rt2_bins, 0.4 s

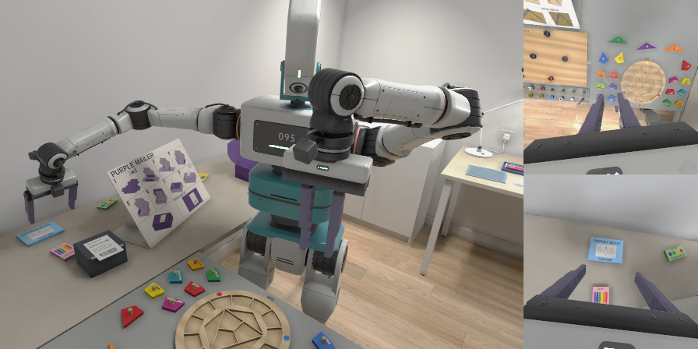R 353 -746 126, -12 -42 -90, -97 26 1, 116. L 518 190 392, 0 0 -100, -3 -100 0, 32. Base. Camera 1011 283 734, -85 -35 -40, -39 92 4

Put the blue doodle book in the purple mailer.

0 109 73 99 128 128 128 24 128 128 128 128 128 128 191 128 128 128
